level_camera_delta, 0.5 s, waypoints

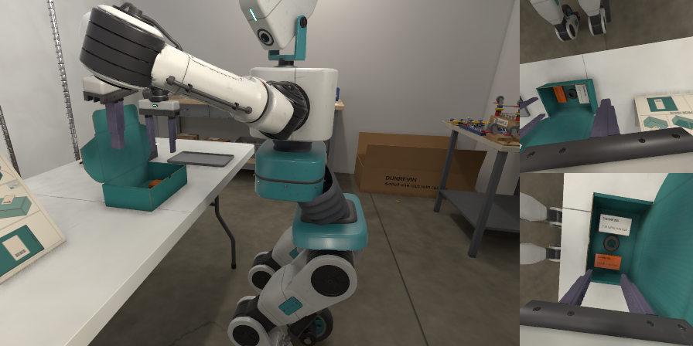R -341 270 1015, -1 100 0, -98 -1 21, 66. L -350 178 712, -13 98 17, -20 14 -97, 0. Base. Camera 1157, 1 33 94, 100 -2 0

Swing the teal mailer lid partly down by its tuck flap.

R493418589490499515490 L463429578497500504501 B500500500
